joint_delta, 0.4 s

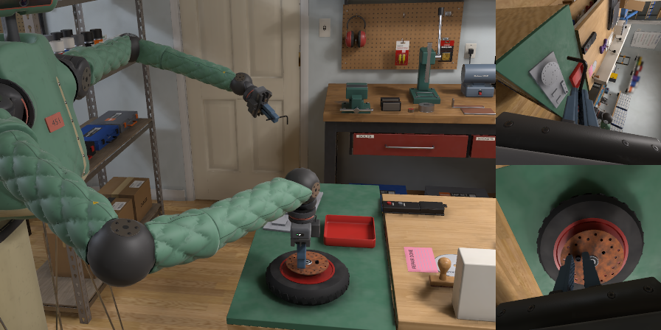R joints 71 40 -83 96 -106 86 -121, 808 -172 83, 0 0 -100, 6 100 0, 15. L joints -8 91 -6 109 -41 26 23, 717 530 252, 63 -60 -48, 28 -40 87, 4. Torso joints 811. Base. Camera 798 -1341 809, -9 93 -37, 100 9 -4

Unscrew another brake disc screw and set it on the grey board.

R469497542501479523999500 L499498503499496501503496 B500500500
